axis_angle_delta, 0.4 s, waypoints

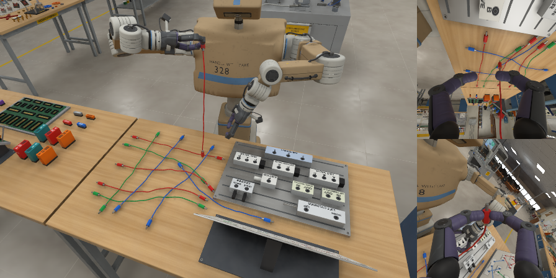R 352 -87 526, -41 89 -20, 65 44 62, 7, tips 0 -12 129, 0 12 130. L 383 -5 172, 1 -47 -88, 100 3 0, 30, tips 0 23 130, 0 -23 130. Base. Camera 1176 86 871, -72 -15 -68, -17 98 -4

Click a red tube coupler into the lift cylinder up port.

right position: 0.0 0.2 0.0; rotation: -0.88 -0.48 -0.01 0.4; gripper: 0.0; thumb: 0.0 1.4 -0.9; index: 0.0 -2.3 -1.7
left position: 0.0 -0.1 0.0; gripper: 3.0; thumb: 0.0 0.0 0.0; index: 0.0 0.1 0.1
base: 0.0 0.0 0.0
